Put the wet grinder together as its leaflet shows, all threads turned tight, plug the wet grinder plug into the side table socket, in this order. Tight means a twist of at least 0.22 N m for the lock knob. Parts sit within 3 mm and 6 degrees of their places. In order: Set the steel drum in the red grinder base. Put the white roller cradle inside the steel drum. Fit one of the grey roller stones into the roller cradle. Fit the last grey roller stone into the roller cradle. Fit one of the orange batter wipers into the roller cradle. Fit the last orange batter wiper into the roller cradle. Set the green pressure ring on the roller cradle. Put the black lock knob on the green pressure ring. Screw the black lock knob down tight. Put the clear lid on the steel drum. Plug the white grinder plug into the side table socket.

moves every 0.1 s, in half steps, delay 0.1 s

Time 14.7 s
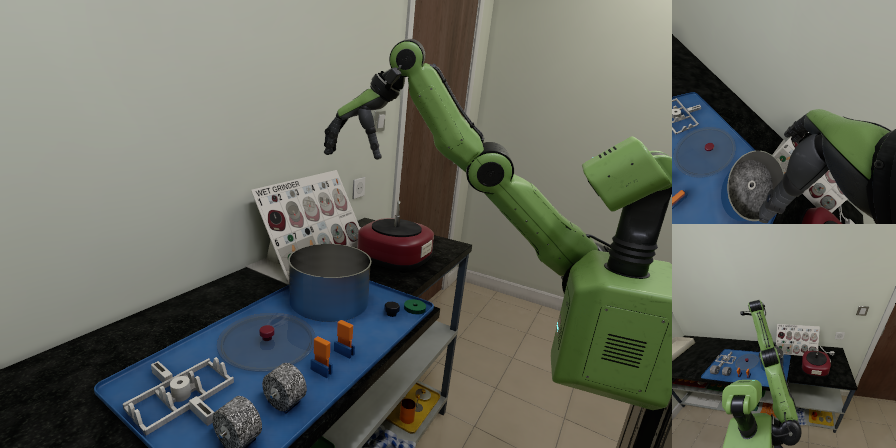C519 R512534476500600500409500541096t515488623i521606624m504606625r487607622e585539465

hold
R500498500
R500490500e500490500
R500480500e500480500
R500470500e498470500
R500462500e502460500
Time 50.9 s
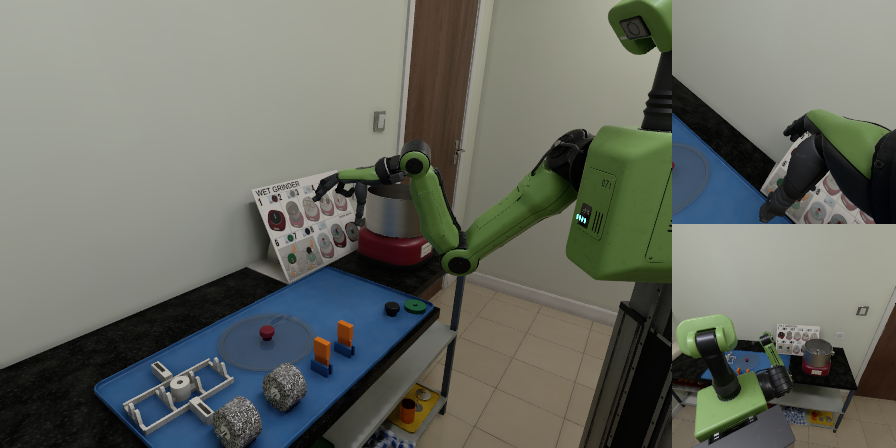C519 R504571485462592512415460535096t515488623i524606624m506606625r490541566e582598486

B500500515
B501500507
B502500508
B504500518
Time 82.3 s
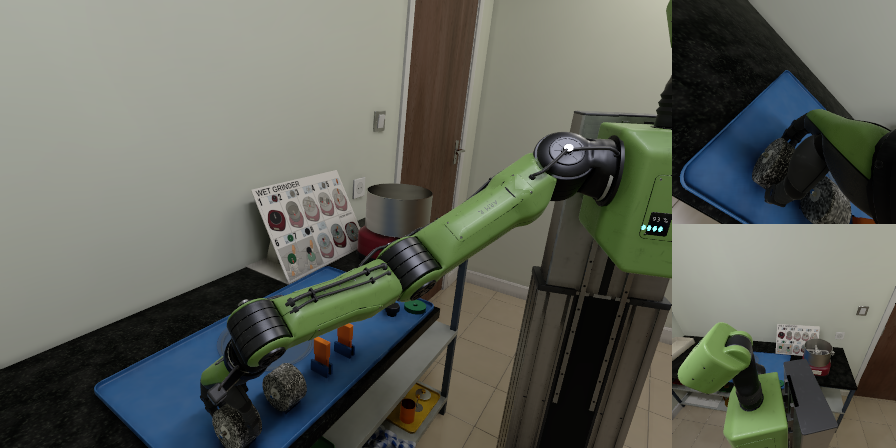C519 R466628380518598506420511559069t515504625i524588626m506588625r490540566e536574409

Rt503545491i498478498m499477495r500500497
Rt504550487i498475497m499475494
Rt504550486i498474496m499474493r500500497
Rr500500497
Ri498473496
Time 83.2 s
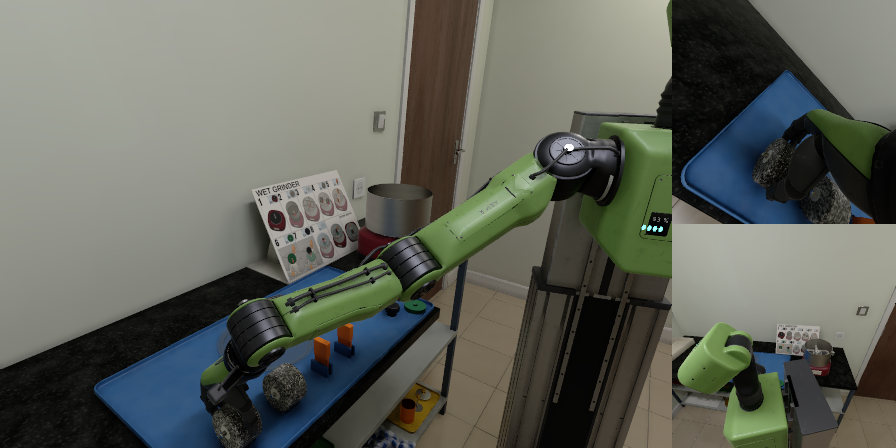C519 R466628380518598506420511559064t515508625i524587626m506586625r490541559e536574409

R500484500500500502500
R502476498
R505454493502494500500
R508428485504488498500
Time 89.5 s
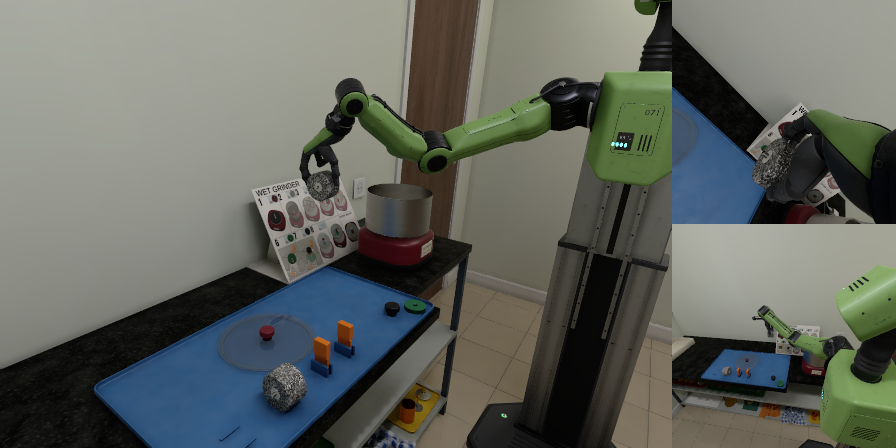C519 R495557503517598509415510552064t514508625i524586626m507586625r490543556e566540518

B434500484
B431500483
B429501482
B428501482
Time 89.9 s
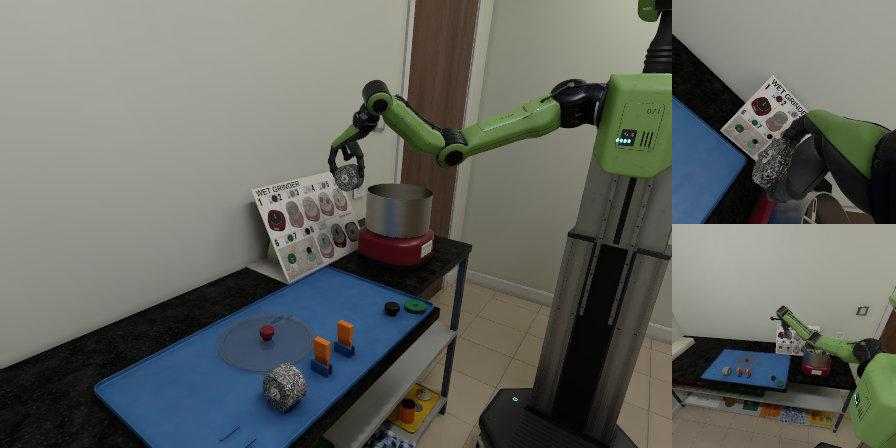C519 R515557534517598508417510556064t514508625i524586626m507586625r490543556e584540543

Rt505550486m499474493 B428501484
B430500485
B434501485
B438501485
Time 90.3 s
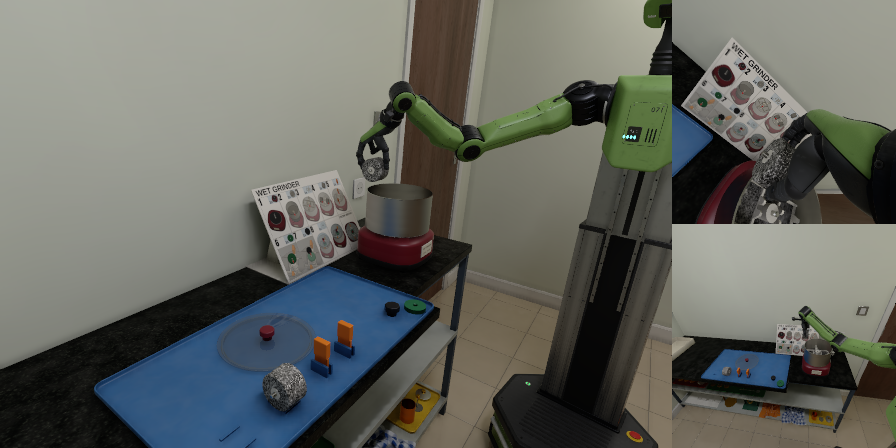C519 R536557564517598507420510559064t515507625i524586626m506586625r490543556e606540570

B444501487
B450500490
B458500491
B467500492
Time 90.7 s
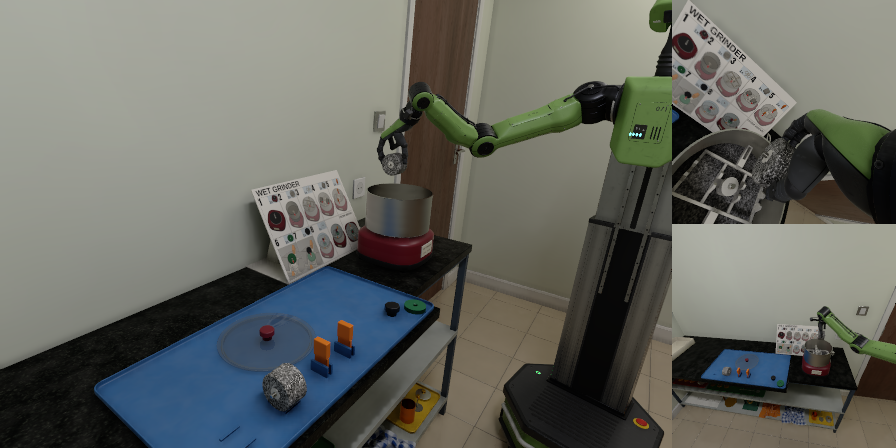C519 R553557587518598506422510562064t515507625i524586626m506586625r490543556e624540592

B476500494
B486500497
hold
hold
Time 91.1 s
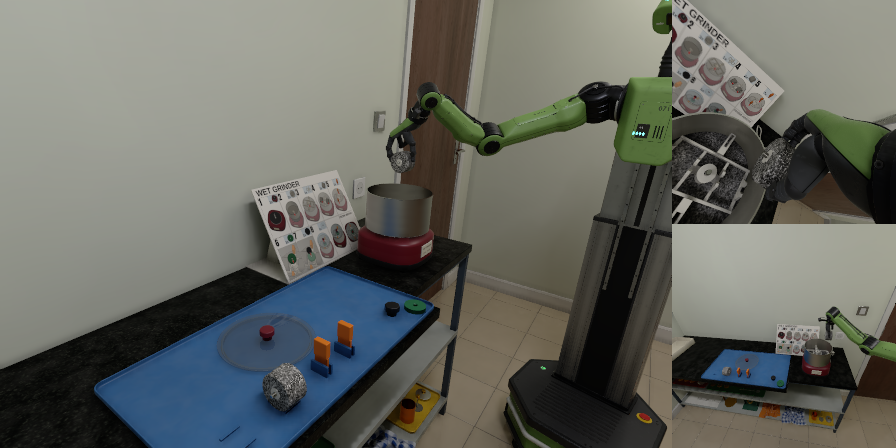C519 R560557597518598506423510564064t515507625i524586626m506586625r490543556e632540602

hold
hold
hold
hold
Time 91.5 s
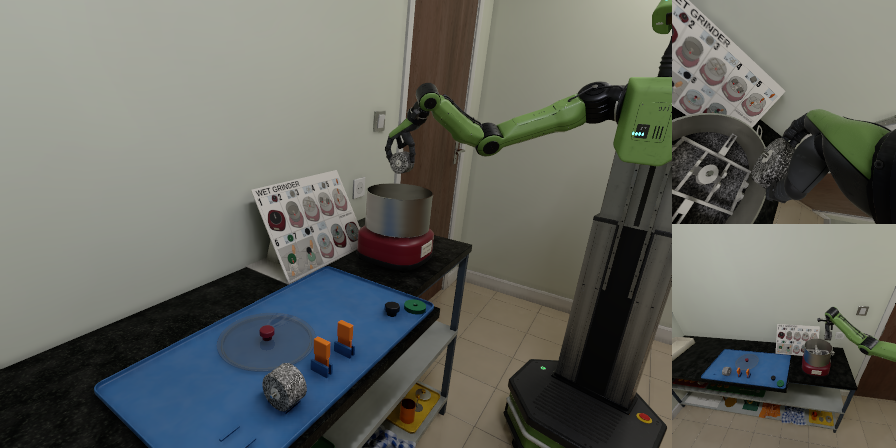C519 R560557596518598506423510563064t515507625i524586626m506586625r490543556e632540602

hold
hold
R513508478504490503500
R526524463509480509500
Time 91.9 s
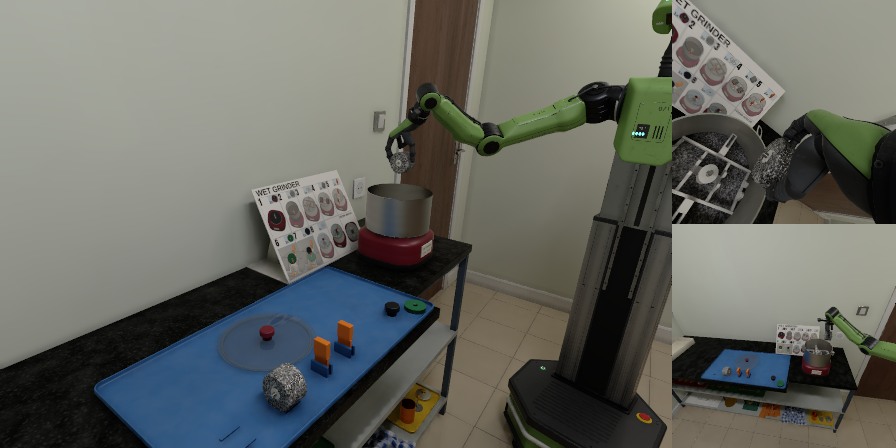C519 R560557596518598507423510563064t515508625i524586626m506586625r490543556e632540602

R530558462511482509500
R523584473507488509500
R512604484
R503600496
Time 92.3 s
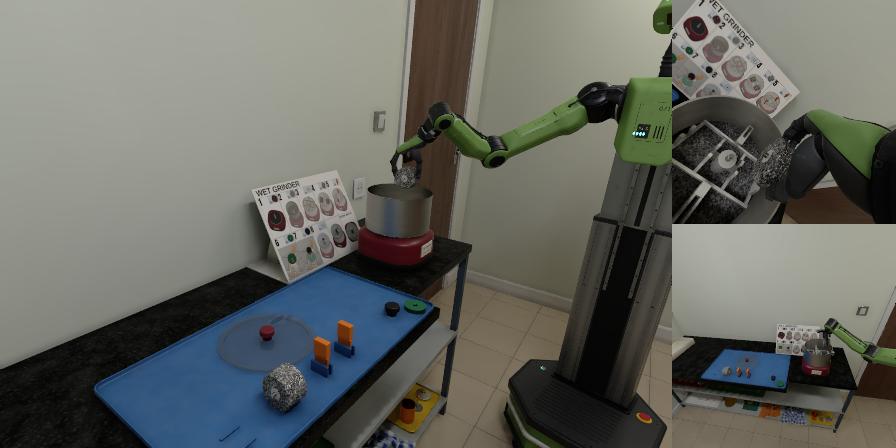C519 R564569589511598514416501554064t515507625i524586626m506586625r490543556e638551604

R500564500
hold
hold
R504492498
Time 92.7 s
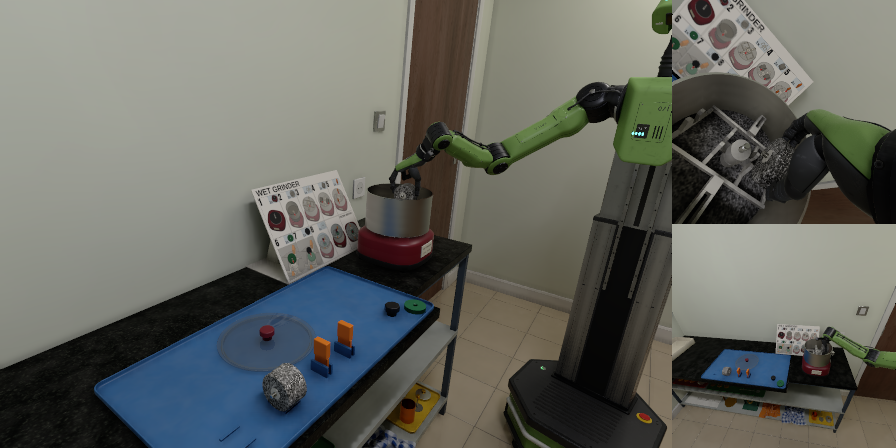C519 R564584589510598515416501554064t515507625i524586626m506585625r490543556e642557605

hold
R502500500502498498500
R502502502
R502504500502498498500
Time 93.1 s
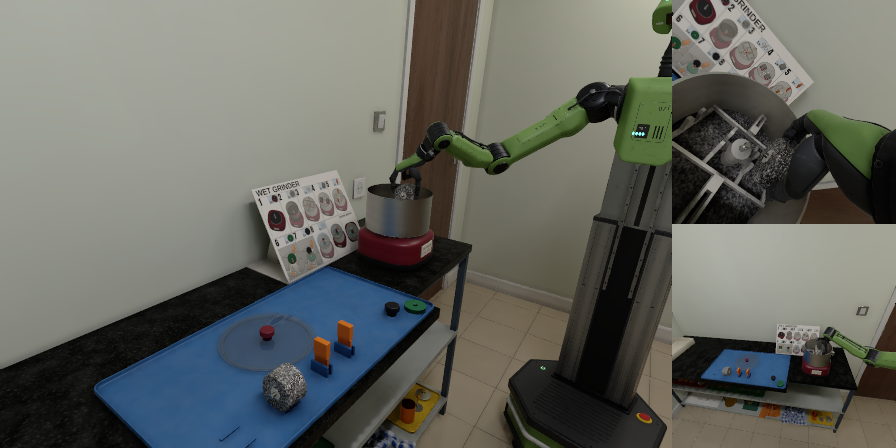C519 R565584589511598515415501553064t515507625i524586626m506585625r490543556e642557605

R502506500
R502506498
R502508500500500500500
R500508500
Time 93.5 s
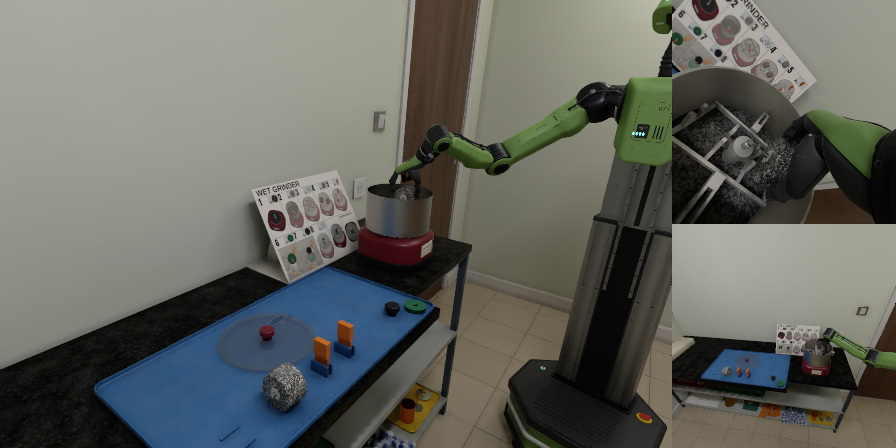C519 R565586589511598515415502553064t515507625i524586626m506585625r490543556e643557604

R502508500
R502506498
R502508498500500500500
R502508500
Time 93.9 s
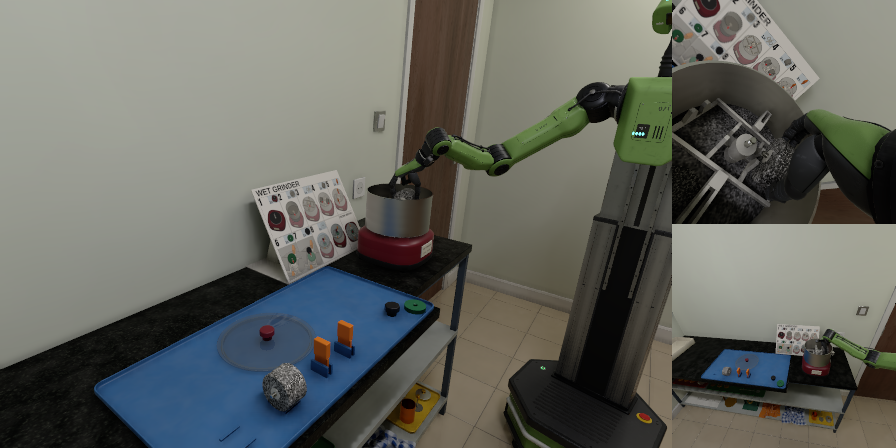C519 R564588589512598515415502553064t515507625i524586626m506585625r490543556e643558604

R502508500
R502506500500500498500
R502506498
R500506498t503550485i499474496
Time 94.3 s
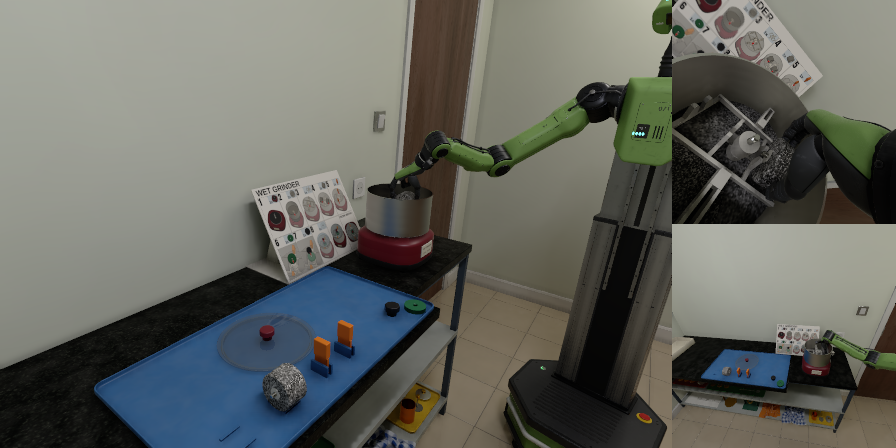C519 R565591589513598515415503553064t515507625i524586626m506585625r490543556e644559604

R500508500
R502508500
R502508500498504498500
R502506498498508496500
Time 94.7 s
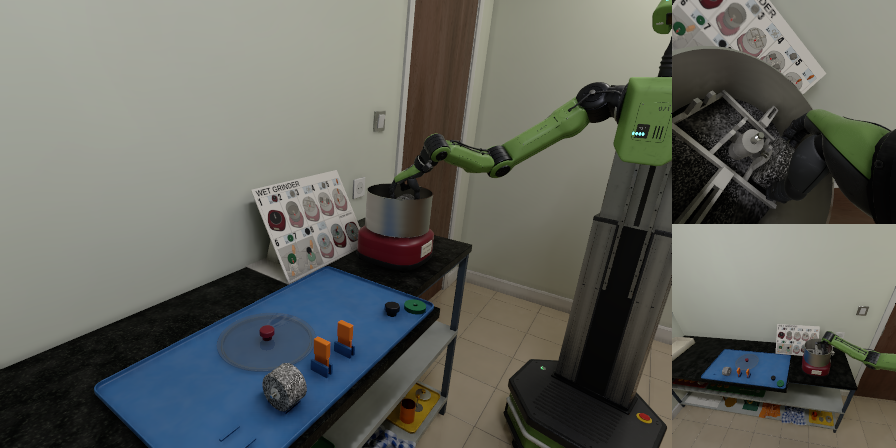C519 R564593589513598515415503553064t515508625i525586626m507586625r490543556e644559604

R502506498498508496500
R504504498498506498500
hold
hold
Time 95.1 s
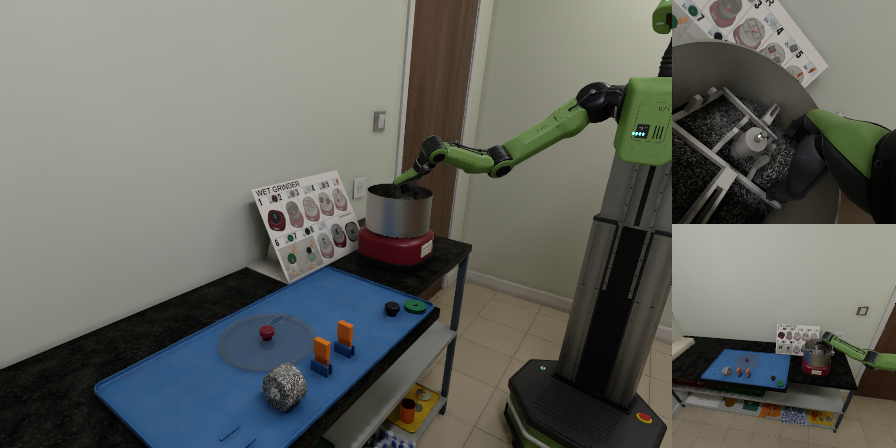C519 R565596589516598512418506557063t514508625i525586626m507586625r490543556e644559602

hold
Rt504548487i498476497m498475494
R502498500t501524497i499488499m499488498
R500496500t500499500i500501500m501500500
R500488500t500498500i500502500m501502500
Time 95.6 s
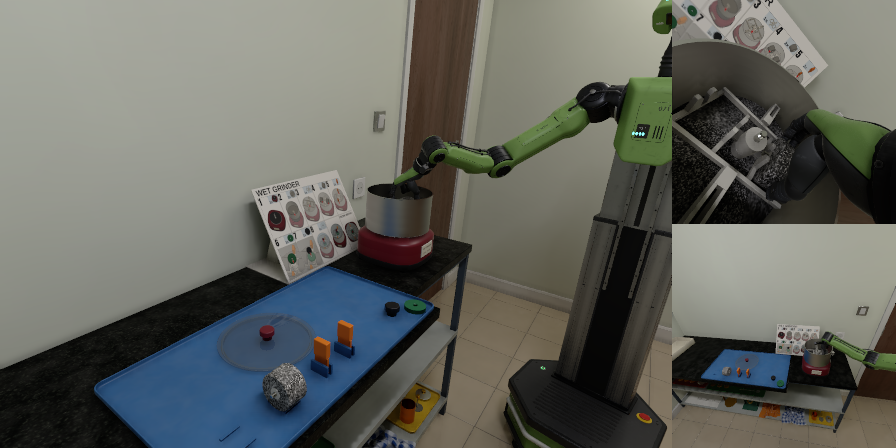C519 R565596589516598512418506557064t515507625i525587626m506586625r490543556e644559602

R500478498t500498500i500503500m500503500
R502476498t500497500i500504500m500504500
R502474500502500500500t500489499i500510500m500509500r500499503
R502452500502500502500t500485499i499513500m500516500r500498506
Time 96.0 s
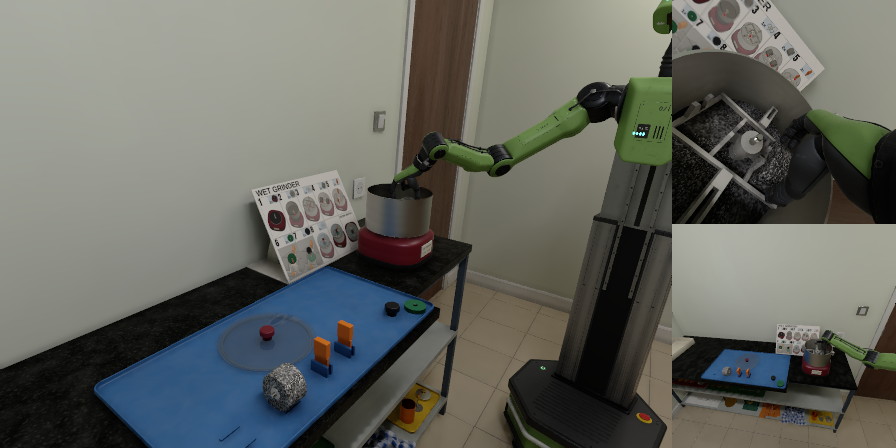C519 R565592589515598512418506557070t515504625i525590626m507589626r490543556e643558602

R500424500t500490499i499509500m499511500r500497507
R500408502t500497500m499504500r500499506
R503410506502500502500i500498500
R505428511504500503500t500502501r500500502
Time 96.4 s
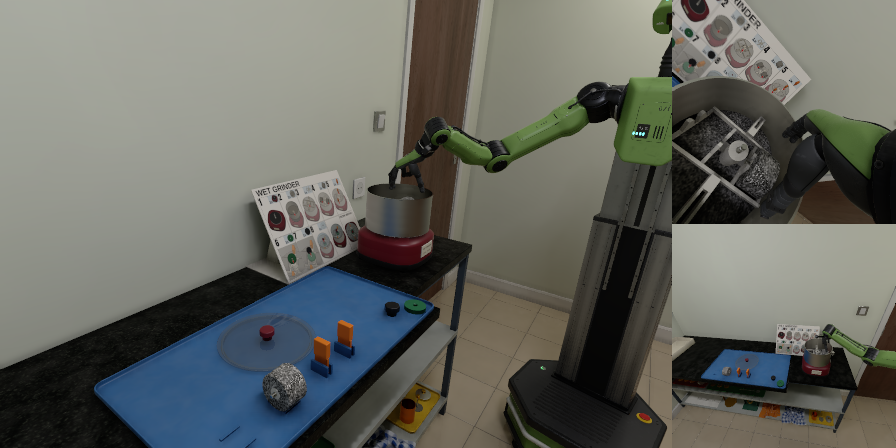C519 R565578589514598513418504557096t515491624i524602625m506602626r490540563e640554603

R508450517505500505500
R506472513r500500501
Rr500500501
hold
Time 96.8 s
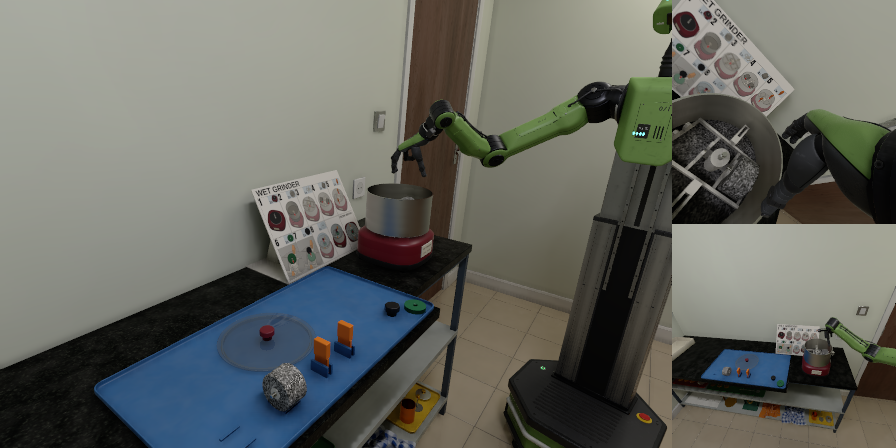C519 R566567592511598515418500557093t515493625i524600625m506601626r490540565e638550605

hold
hold
hold
R498500502
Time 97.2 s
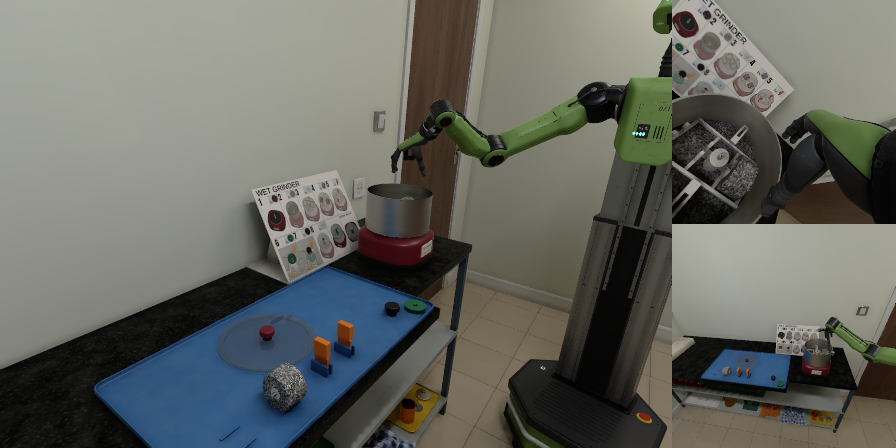C519 R566567592511598515418500557093t515493625i524600625m506601626r490540566e638550605

R498502500
hold
hold
hold
hold
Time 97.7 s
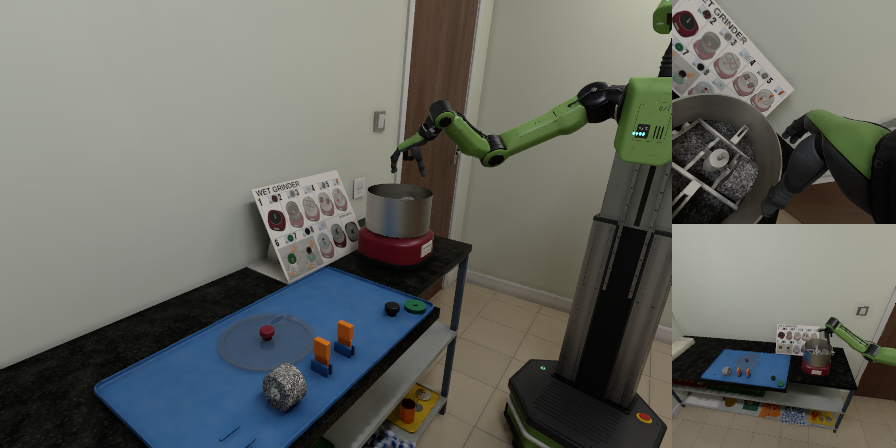C519 R566567592511598515418501557093t515493625i524600625m506601626r490540566e638550605

B503500501
B509500502
B517500505
B524500508
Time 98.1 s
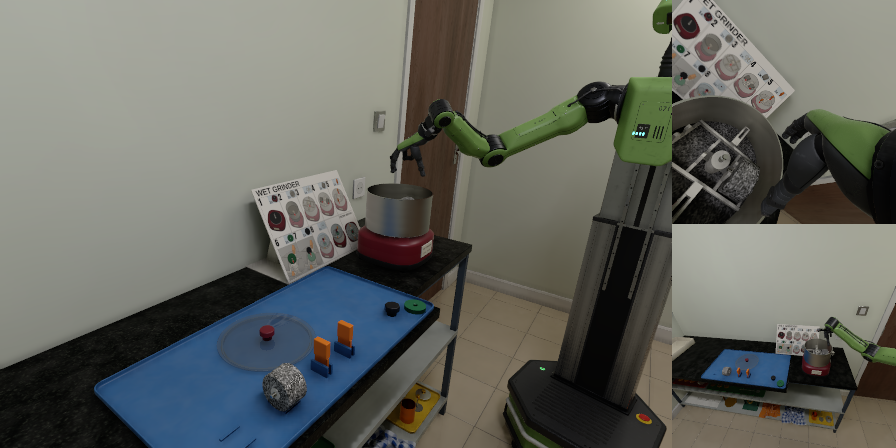C519 R564567590511598515418500557093t515493625i524600625m506601626r490540566e637550604

B531500511
B537500512
B543501514
B549501516
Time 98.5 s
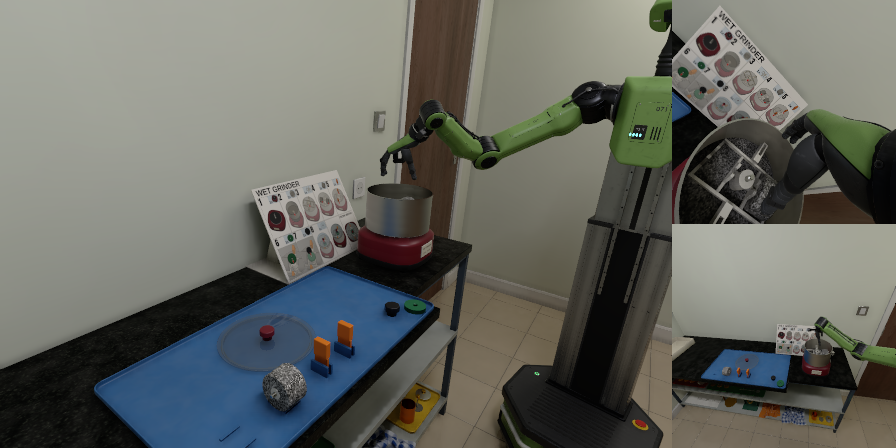C519 R554567576511598516416501555093t515493625i524600625m506601626r490540566e628550593

B554501516
B559501516
B563501519
B567501520
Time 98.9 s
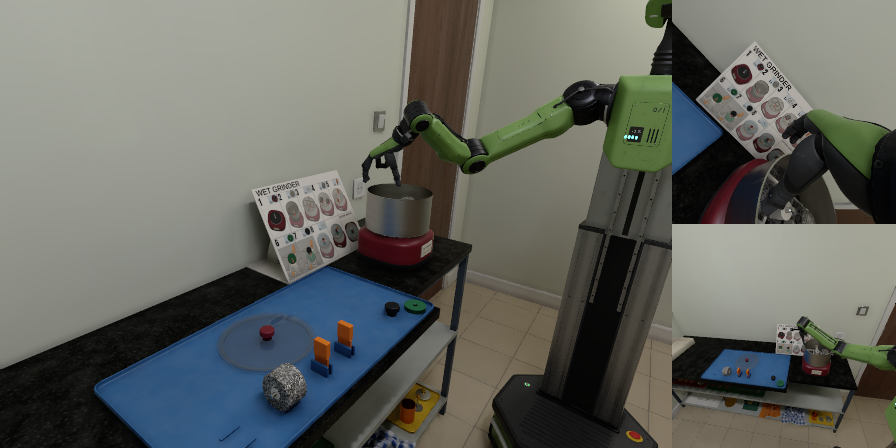C519 R537567549510598516414501550093t515493625i524600625m506601626r490540566e611550572

B570501521
B572502522
B574502523
B576502521
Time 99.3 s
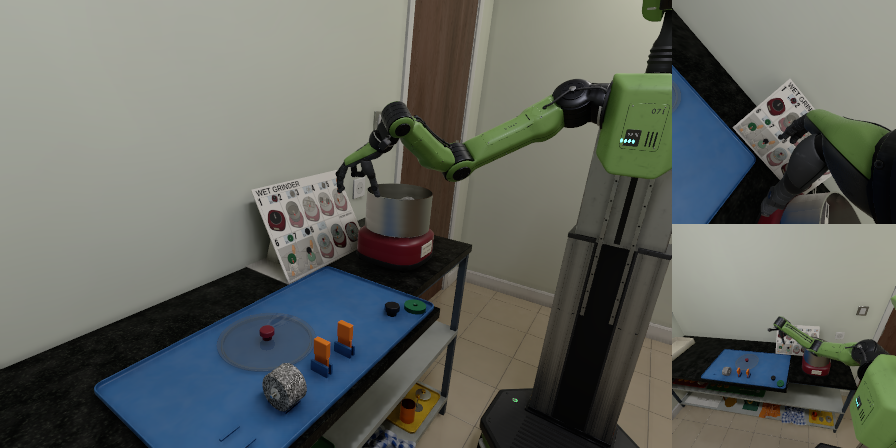C519 R517567515509598517411501545093t515493625i524600625m506601626r490540566e590550543

B576501520
B575502522
B574502523
R502498498 B573502521
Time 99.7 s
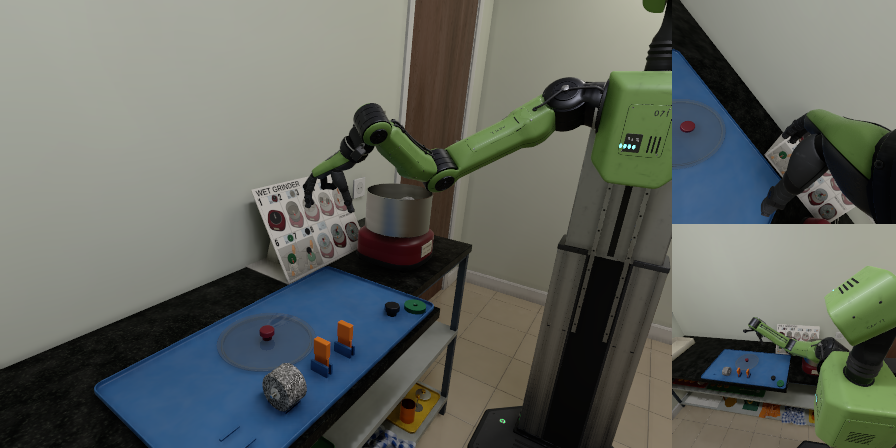C519 R498567478508598517408501539093t515493625i524600625m506601626r490540566e569550510

B571501519
B568501519
B565501519
B561501519
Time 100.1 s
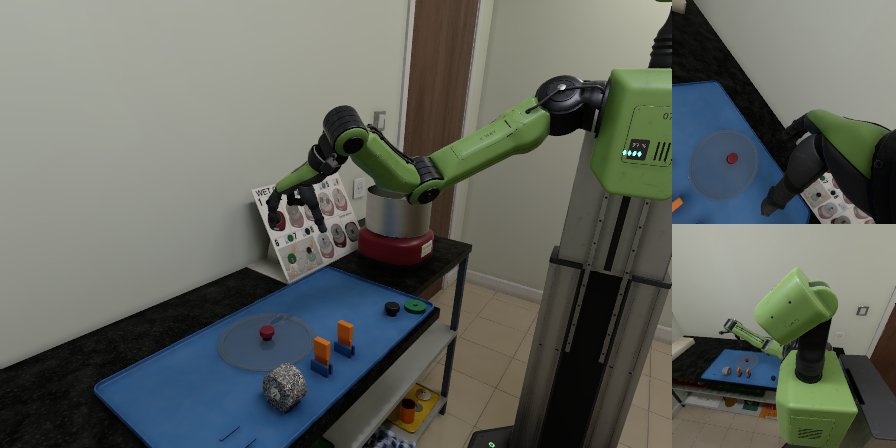C519 R483567442507598518406501533093t515493625i524600625m506601626r490540566e552550479

R502498502 B556501517
B551501515
B545501513
B539501511
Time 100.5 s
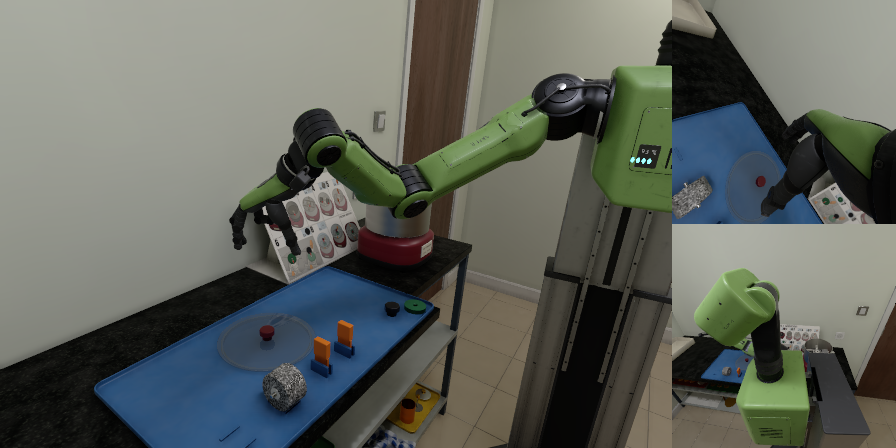C519 R473567414506598518404501529093t515493625i524600625m506601626r490540566e539550452

B533501509
B526501507
B519500505
B512500502
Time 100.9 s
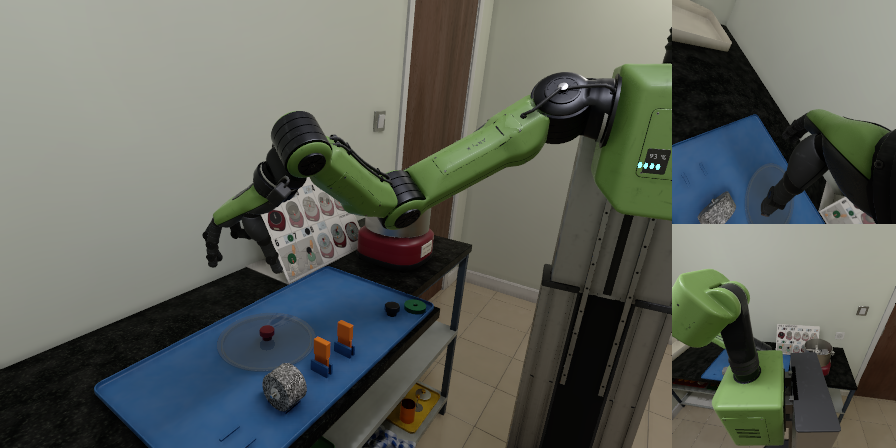C519 R468567397506598519403501526093t515493625i524600625m506601626r490540566e533550436

B506500502
hold
hold
R513532508500508502500 B500500500
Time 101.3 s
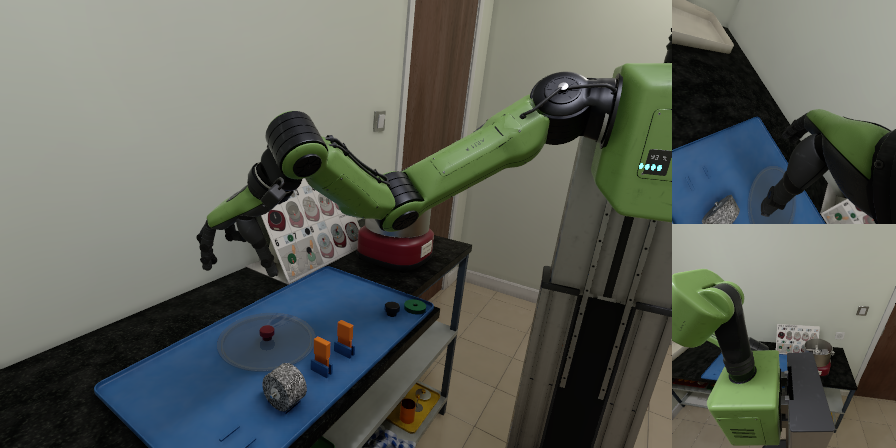C519 R467567395505598518403501526093t515493625i524600625m506601626r490540566e531550432

R526568517500516504500
R533586522499522504500
R531584522497522504500
R528584519495522507500
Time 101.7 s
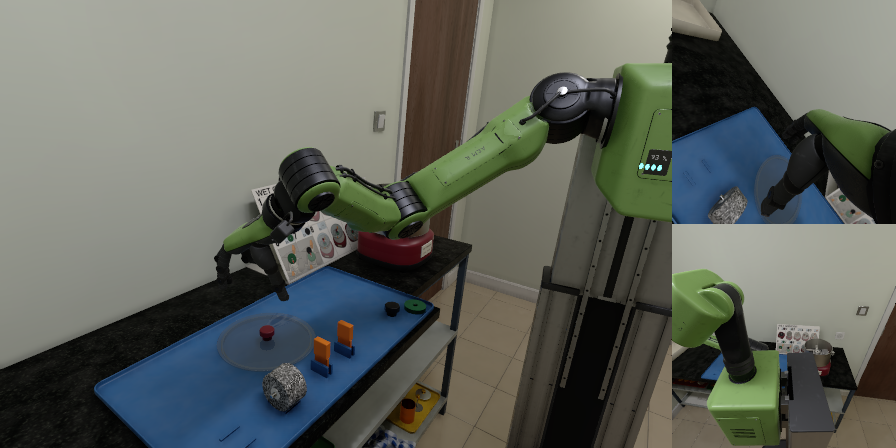C519 R471578398505598518406498535093t515493625i524600625m506601626r490540566e534556437

R528586515491520507500
R528586511489520507500
R529588508487520508500
R529586510485520508500
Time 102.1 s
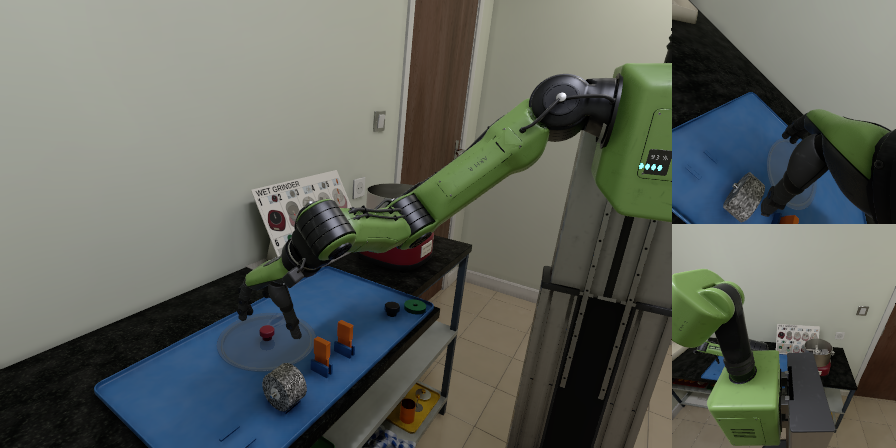C519 R478598401502599510414496551093t515493625i524600625m506601626r490540566e540564443

R529580510485520508500
R519550506491512505500
R508518501
R502502498500500500500
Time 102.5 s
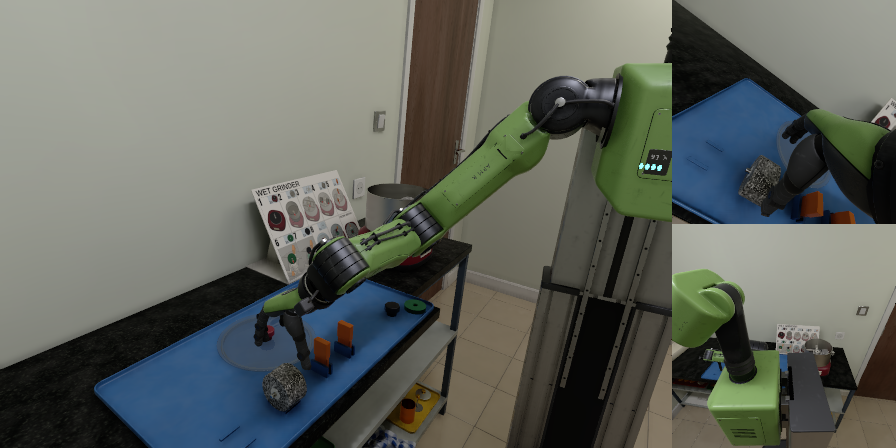C519 R483612403498600501420497560093t515493625i524600625m506601626r490540566e546569448

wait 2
R500498500
hold
R500496498
hold
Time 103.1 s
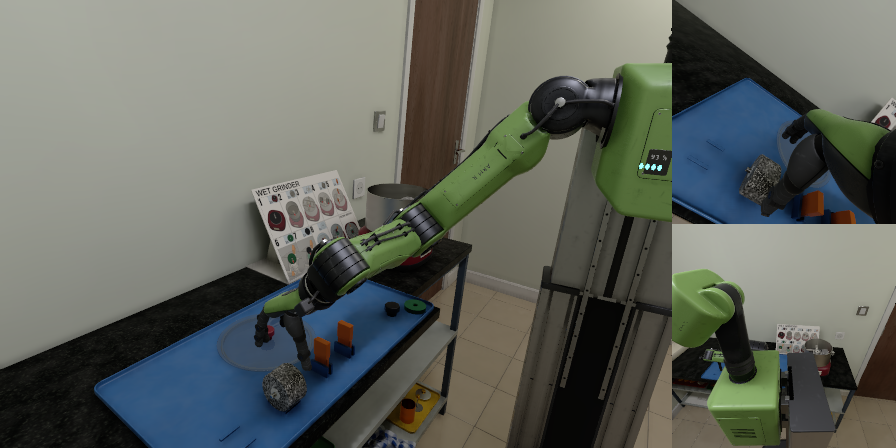C519 R483612403498600501420498560093t515493625i524600625m506601626r490540566e546570448

hold
hold
R500526502498500498500
R500550502498500496500
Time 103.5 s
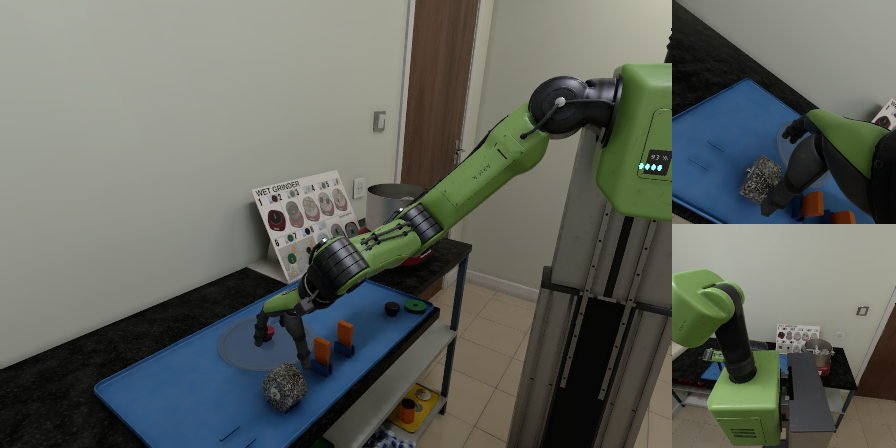C519 R483611402498600501420498560093t515493625i524600625m506601626r490540566e546569448

R500564502497500494500
R500558500495500495500
R502546498
R502532500498500498500
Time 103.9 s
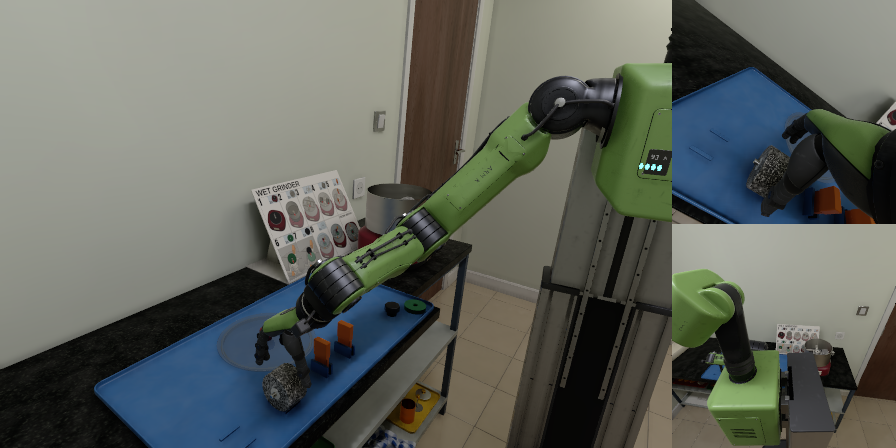C519 R483623402502600499420502560093t515493625i524600625m506601626r490540566e549572446

R500520500498500498500
R500512500
R500506500
hold
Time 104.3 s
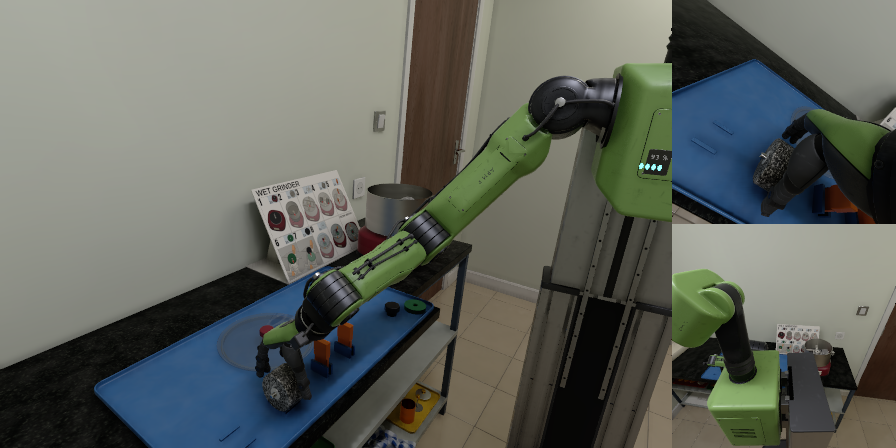C519 R483628402503600498420504560093t515493625i524600625m506601626r490540566e550573445

hold
hold
Rt500504500i500495500m500496500
hold
Ri500496500m500496500
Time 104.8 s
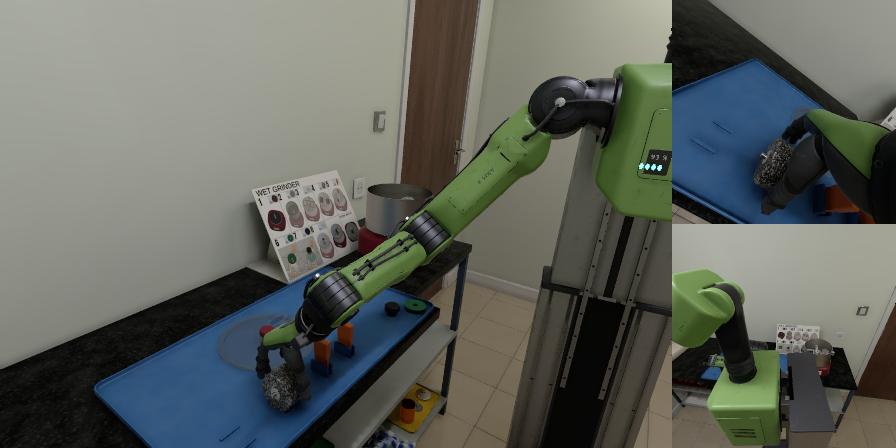C519 R483628402503600498420504560087t515496625i524597626m506599626r490540566e550573446

Rt500503500i500496500m500496500
Rt500503500i500496500m500496500
Rt500503500i500496500m500496500
Rt500503500i500496500m500496500
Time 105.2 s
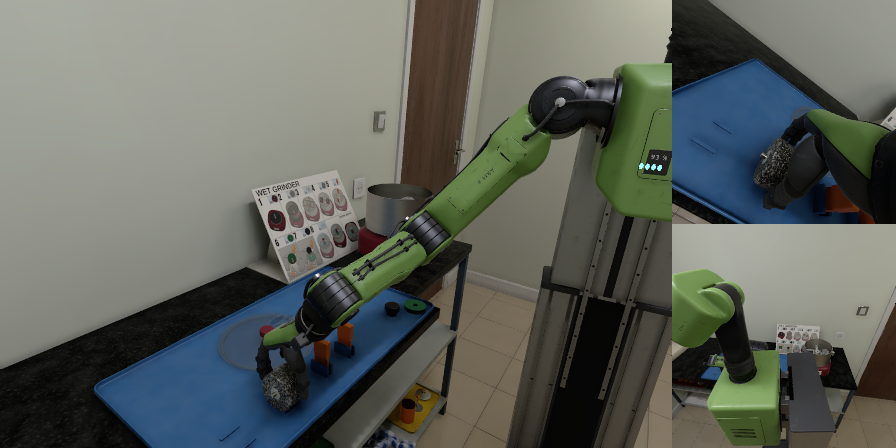C519 R483628402503600498420504560078t515500625i524592626m506594626r490540566e550573446

Rt500503500i500496500m500496500
Rt500503500i500496500m500496500
Rt500503500i500495500m500495500
Rt500503500m500495500
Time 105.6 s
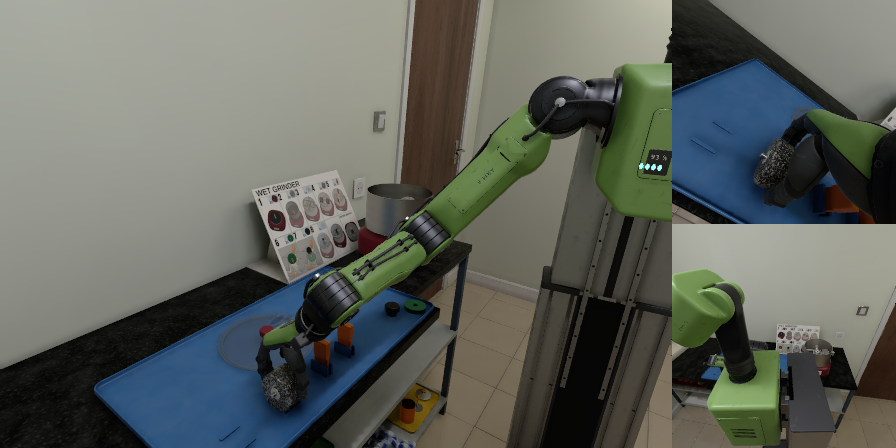C519 R483628402503600498420504560071t515503625i524588625m506590626r490540566e550573446

Rt500498500i500501500m500495500
Rt500507500i500496500m500496499
Rt501528498i499486500m500488498r500500497
Rt503546491i498477497m500478494
Rt504550488i498475496m500475493r500500497
Rt504550487i498473496m500474493r500500497
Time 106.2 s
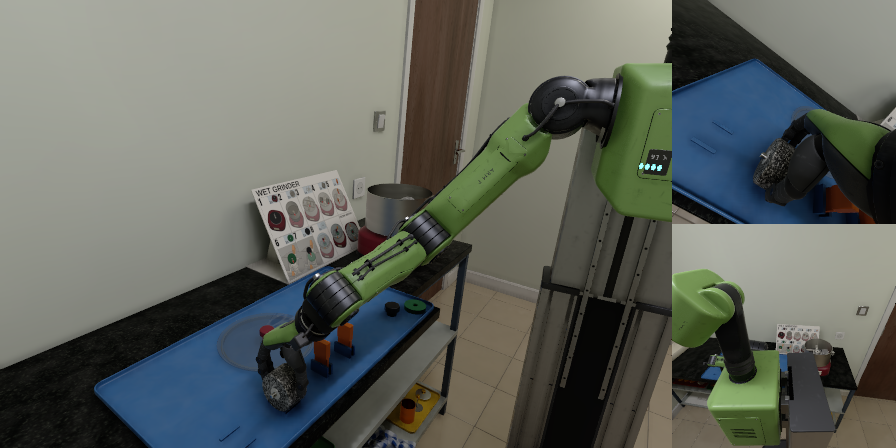C519 R483628402503600498420504560065t515506625i524586626m506586625r490540564e550573446

hold
Rm499474493r500500497
Rr500501497
hold
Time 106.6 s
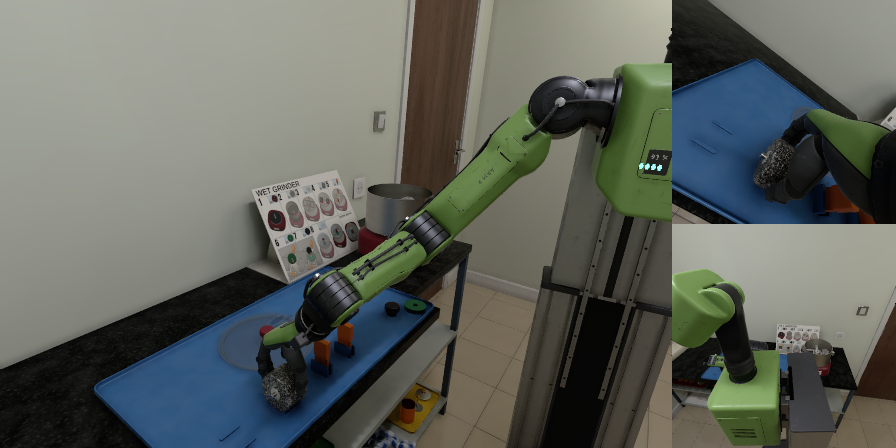C519 R483628402503600498420504560064t515507625i524585625m507586625r490540561e550573445

R500496500r500501497
R502492500
R500488500
R500482500500500502500i498473495r500501499
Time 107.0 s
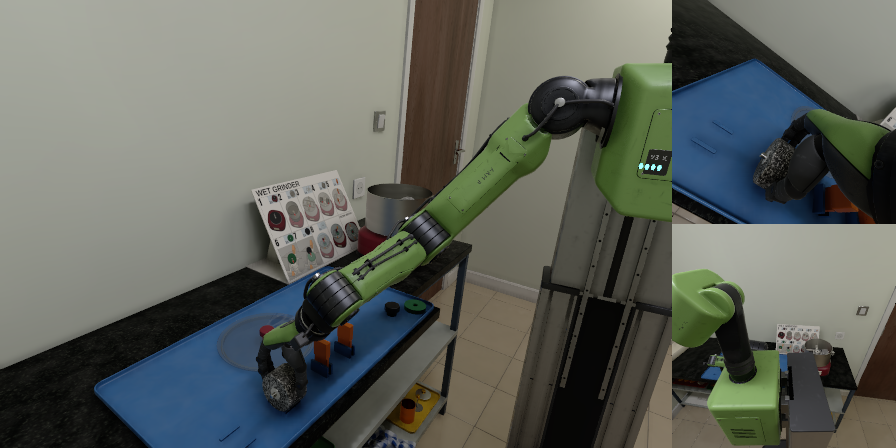C519 R483628402503600498420504560064t515507625i524585626m506586625r490542557e550573446

R498466496500500504500
R491440491501496506500
R482414484501490510500
R475404481500486514500
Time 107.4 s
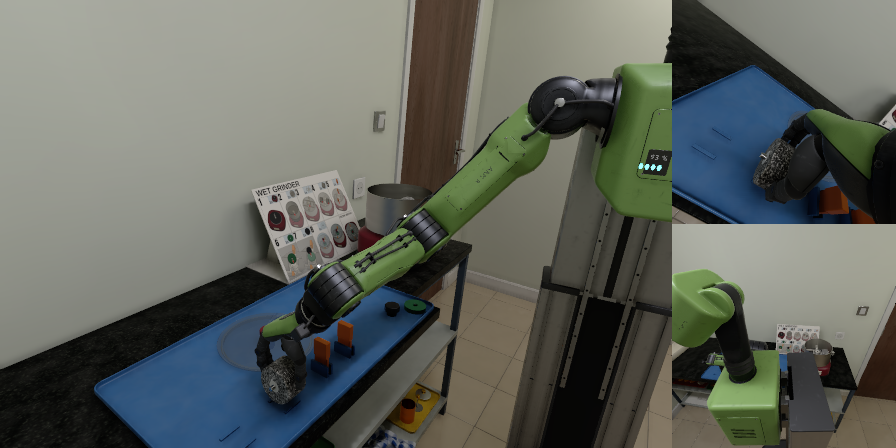C519 R482622402500600498419501559064t515506625i524585625m506585625r490543556e548572447

R473404479500484514500
R475404479500482514500
R477402481502482516500
R481402480502482516500
